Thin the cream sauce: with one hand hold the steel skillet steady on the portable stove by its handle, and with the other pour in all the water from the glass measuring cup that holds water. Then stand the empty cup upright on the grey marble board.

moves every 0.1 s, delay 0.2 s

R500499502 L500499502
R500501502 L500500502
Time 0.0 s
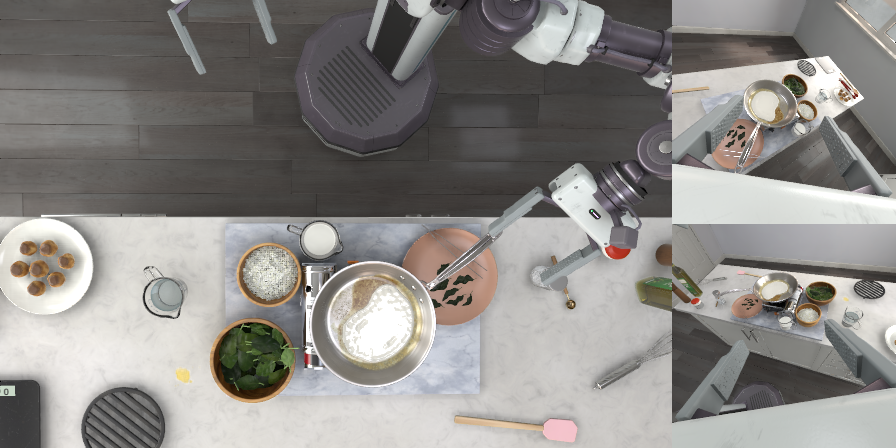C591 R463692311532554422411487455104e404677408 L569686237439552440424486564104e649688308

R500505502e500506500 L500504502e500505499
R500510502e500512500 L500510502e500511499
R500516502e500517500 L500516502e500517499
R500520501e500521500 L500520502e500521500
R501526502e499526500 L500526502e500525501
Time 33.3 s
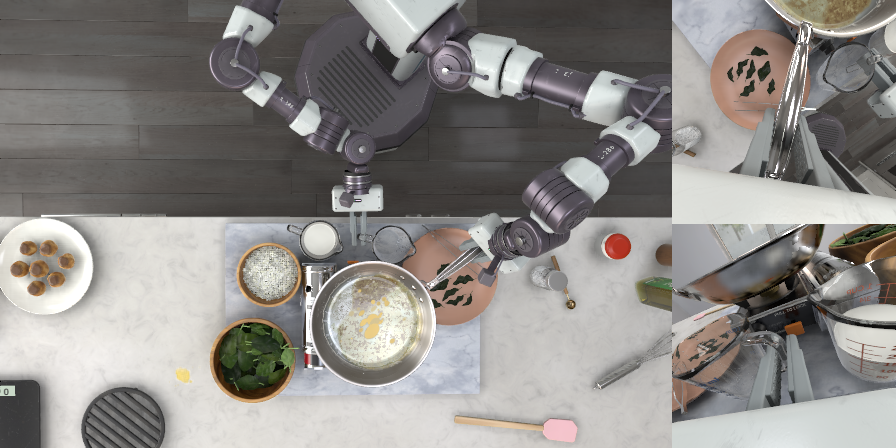C591 R518790231506525403401512497009e452757327 L572765232474594478434500575023e630701295

hold
hold
hold
hold
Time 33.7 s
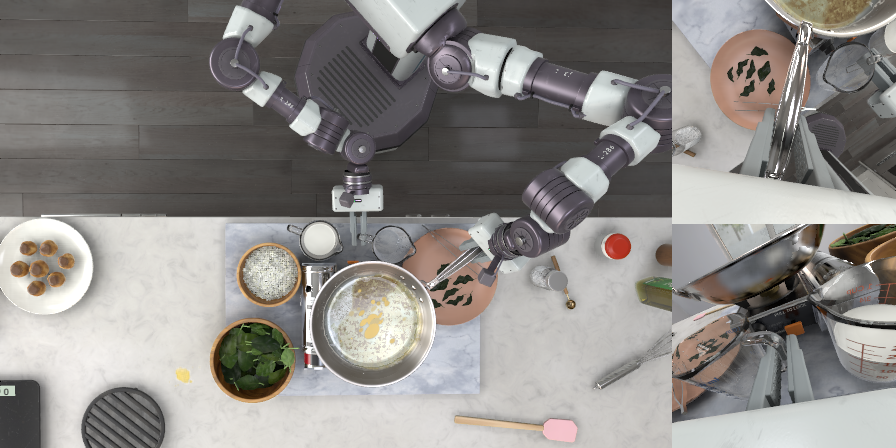C591 R518790231506525403401512497009e452757327 L572765232474594478434500575023e630701296

hold
hold
hold
hold
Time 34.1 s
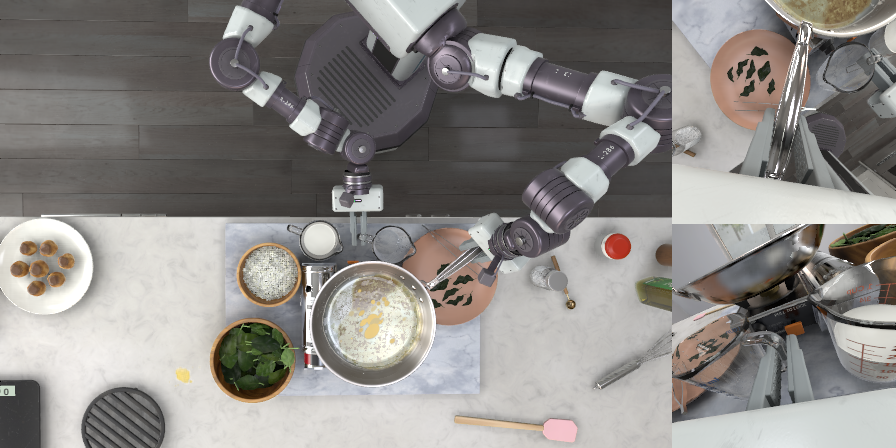C591 R518790231506525403401512497009e452757327 L572765232474594478434500575023e630701296

hold
hold
hold
hold
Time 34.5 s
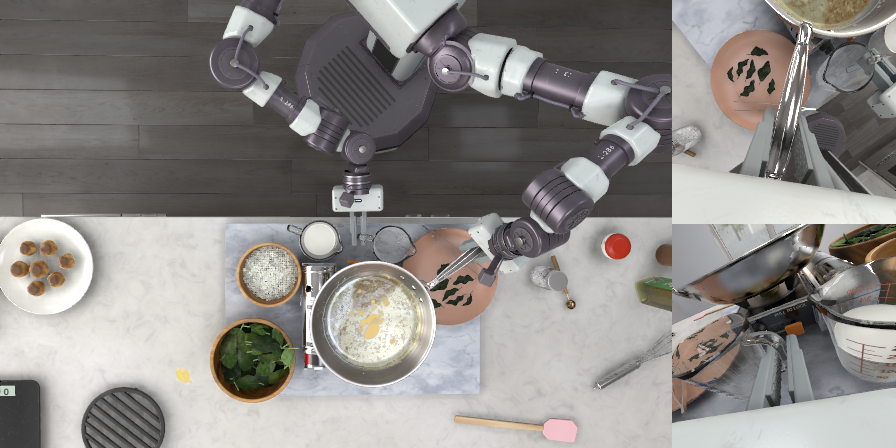C591 R518790231506525403401512497009e452757327 L572765232474594478434500575023e630701296

hold
hold
hold
hold
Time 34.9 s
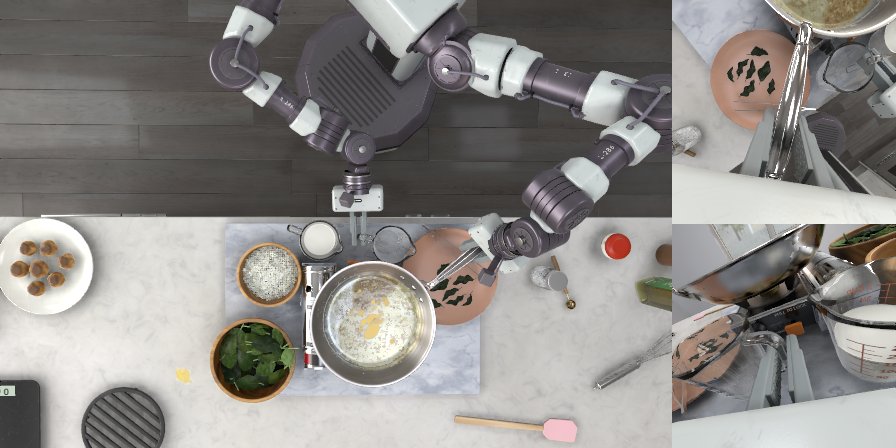C591 R518790231506525403401512497009e452757327 L572765232474594478434500575023e630701296

hold
hold
hold
hold
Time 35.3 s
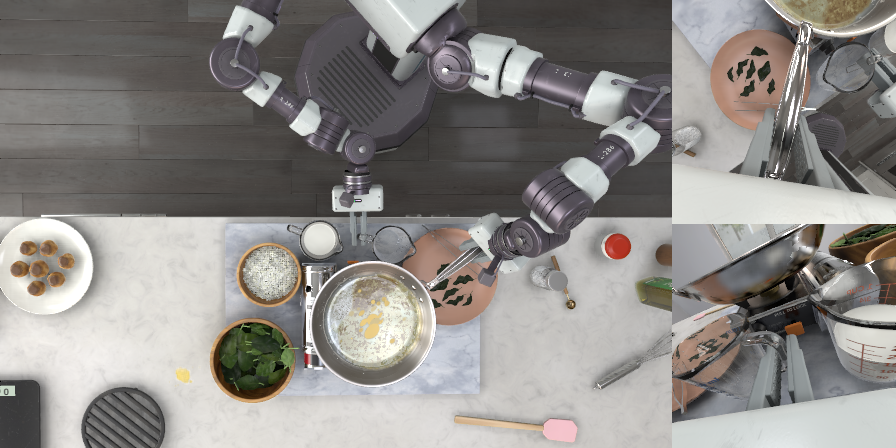C591 R518790231506525403401512497009e452757327 L572765232474594478434500575023e630701296

hold
hold
hold
hold
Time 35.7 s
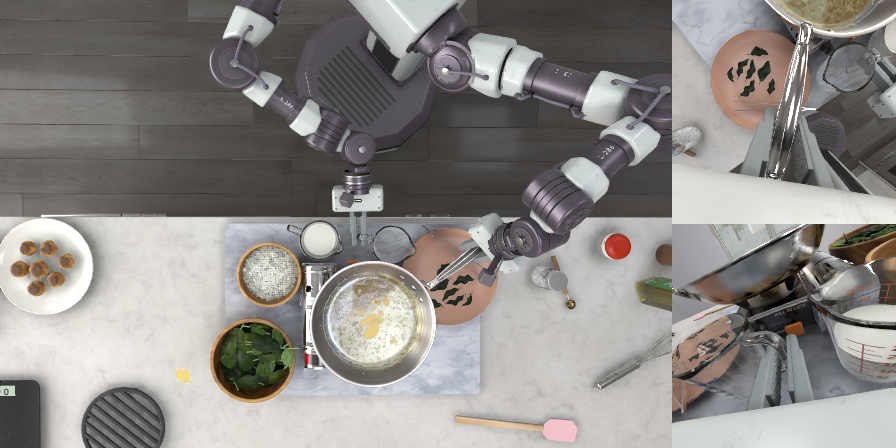C591 R518790231506525403401512497009e452757327 L572765232474594478434500575023e630701296

hold
R500499502
R501500502 L500499502500500500533
hold
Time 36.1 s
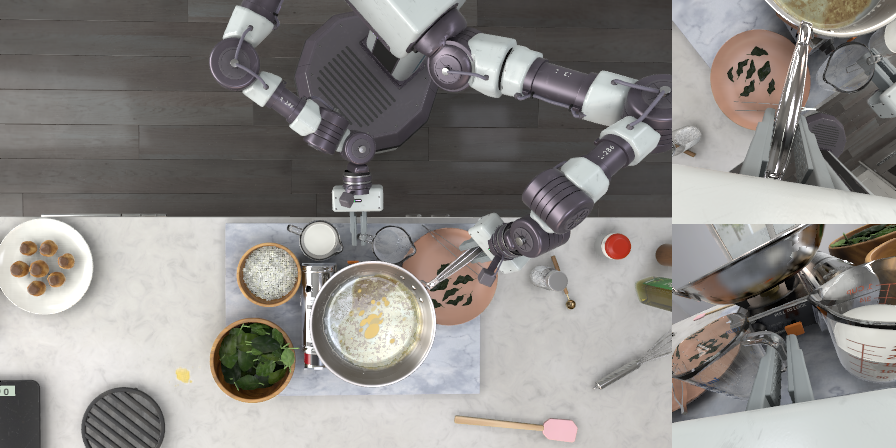C591 R518790231506525403401512497009e452757327 L572765232474594478434500575023e630701296

hold
hold
hold
hold
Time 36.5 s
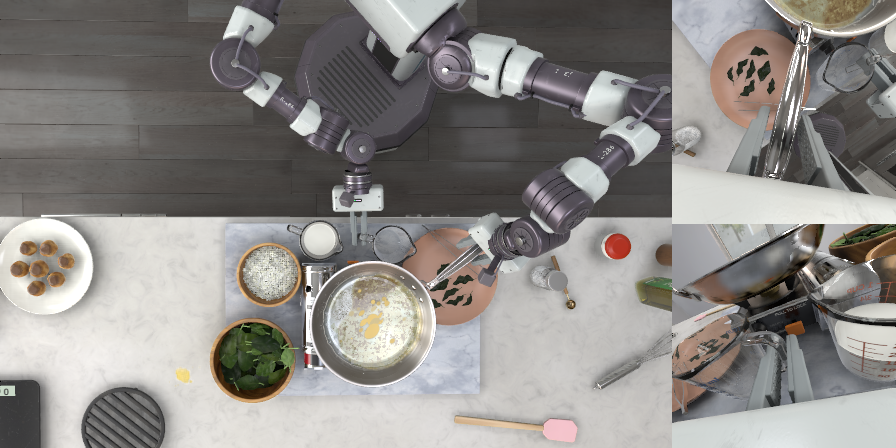C591 R518790231506524403401513497009e452757327 L572765233474594478434500575049e630701295

R500500501500500501513
hold
hold
R500500502
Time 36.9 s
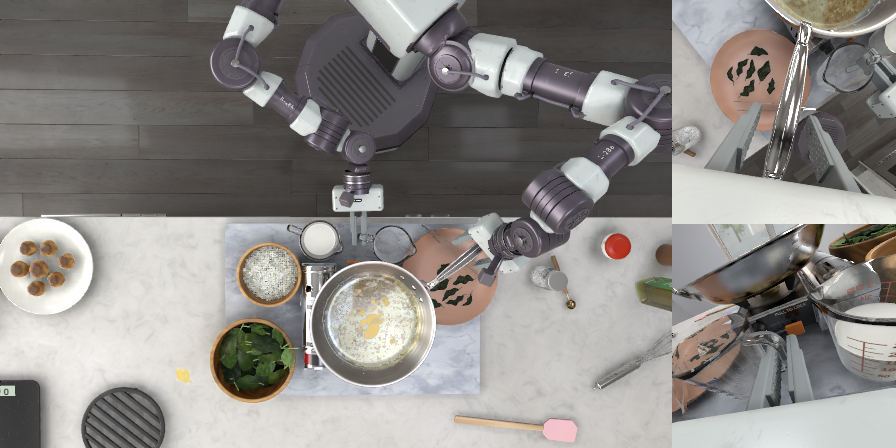C591 R518790231506524403401512497012e452757327 L572765233474594478434500575056e630701295

hold
hold
L500498502
R500498505 L501495502
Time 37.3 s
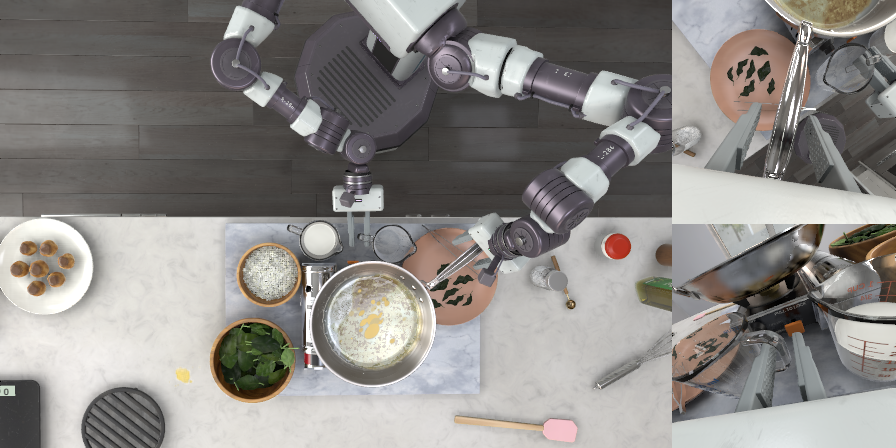C591 R518790231506524403401512497022e452757327 L572765233474594478434500575056e630701295

R499496510 L503490503
R499494518 L505482506
R498491526 L507474509
R498486533 L509465510
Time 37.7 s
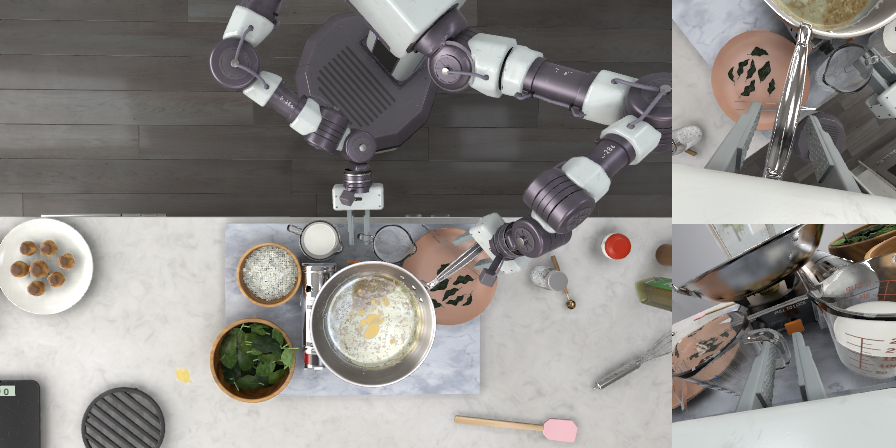C591 R518789234506524403401512497022e451756328 L573762233474594478434500575056e630699297

R498481536 L510461511
R499481534 L510463510
R499482529500500500523 L508468509
R499487521 L506477506
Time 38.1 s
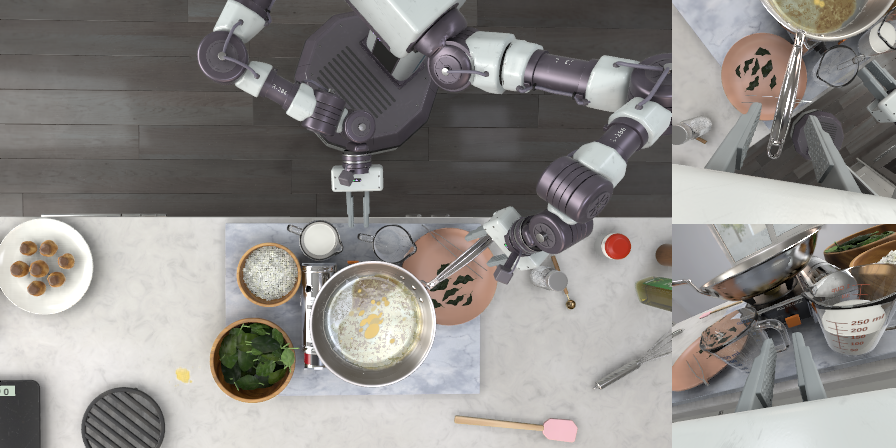C591 R517784246506524403401512497022e444759332 L576749236474594478434500575056e627692305

R499491513 L504485504
R499495507
R500497503 L501497502
hold
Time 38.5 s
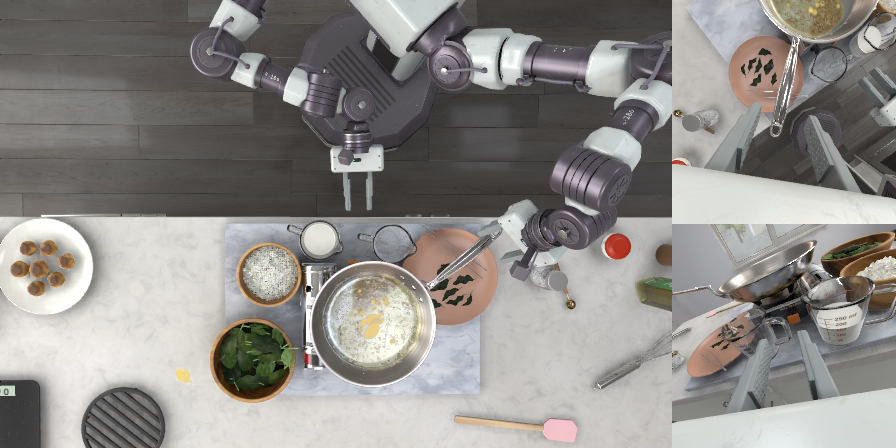C591 R517780253506524403401512497045e443766334 L578741238474594478434500575056e625688308

hold
hold
hold
R500499501
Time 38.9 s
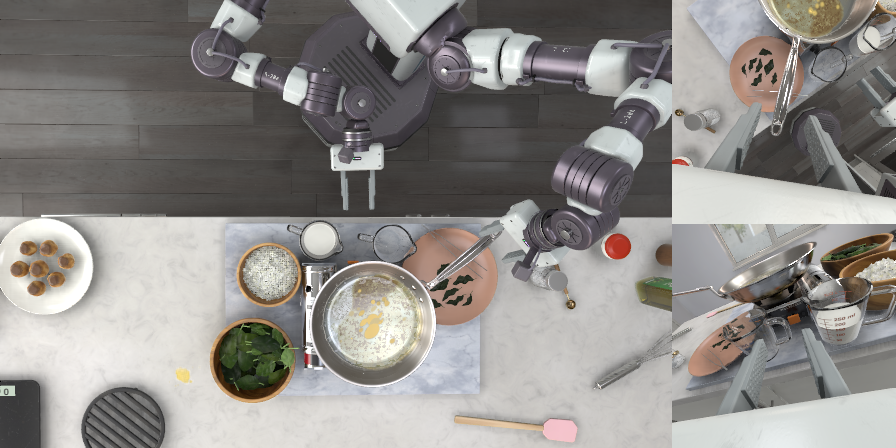C591 R517780253506524403401512497045e443767335 L578741238474594478434500575056e625688308

hold
hold
R500499501
hold
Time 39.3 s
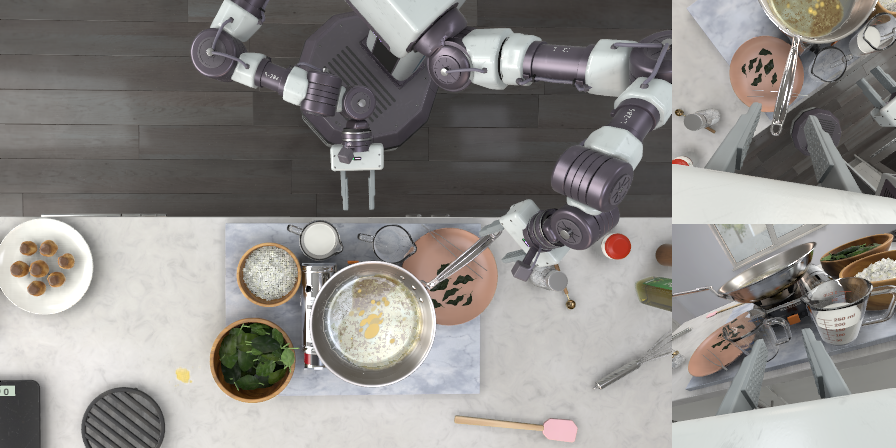C591 R517780253506524403401512497045e443766334 L578741238474594478434500575056e625688308

hold
hold
hold
hold
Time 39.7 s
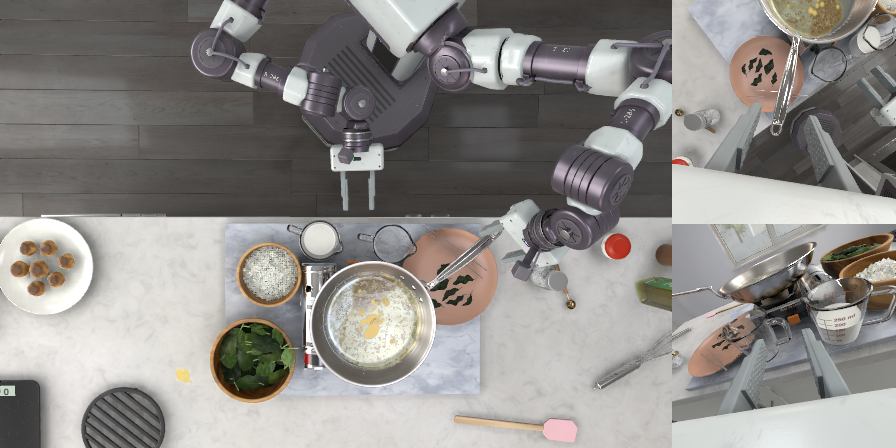C591 R517780253506524403401512497045e443766334 L578741238474594478434500575056e625688308

hold
hold
hold
hold
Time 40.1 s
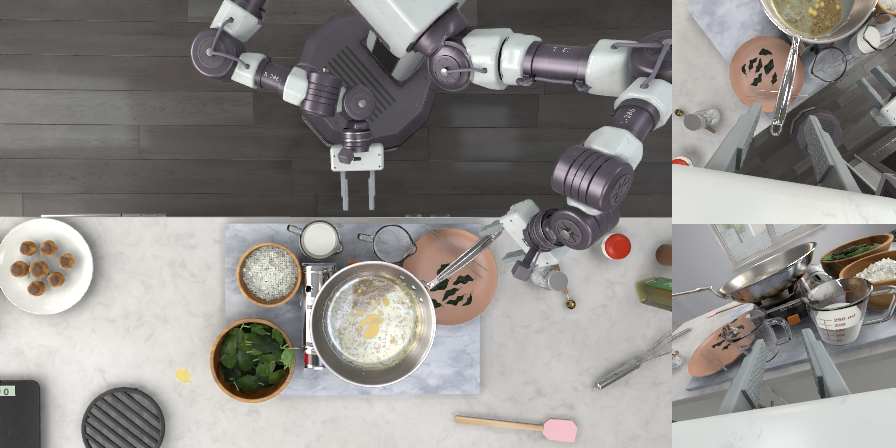C591 R517780253506524403401512497045e443766334 L578741238474594478434500575056e625688308

hold
hold
hold
hold
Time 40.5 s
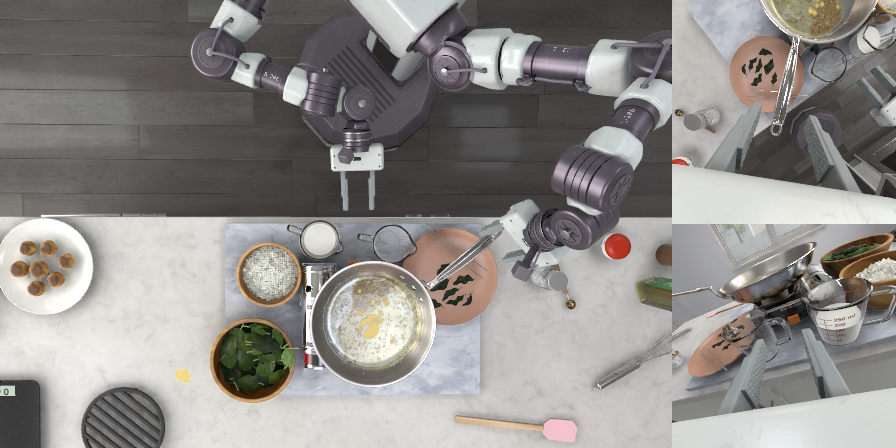C591 R517780253506524403401512497045e443766334 L578741238474594478434500575056e625688308

hold
hold
hold
hold
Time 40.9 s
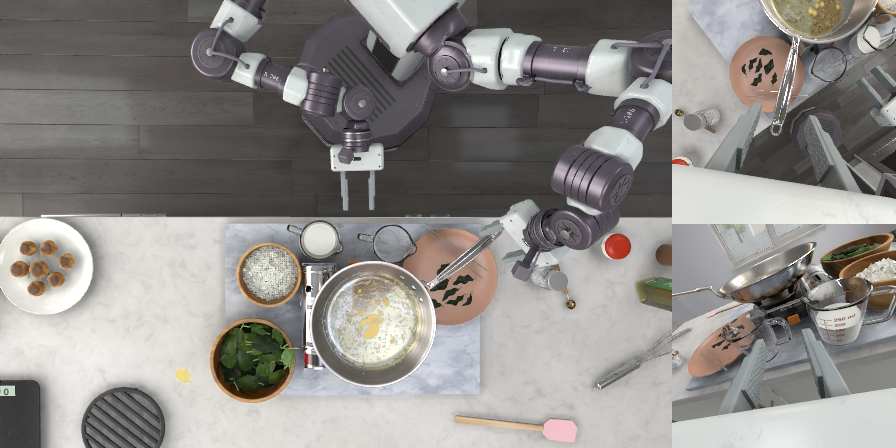C591 R517780253506524403401512497045e443766334 L578741238474594478434500575056e625688308

done
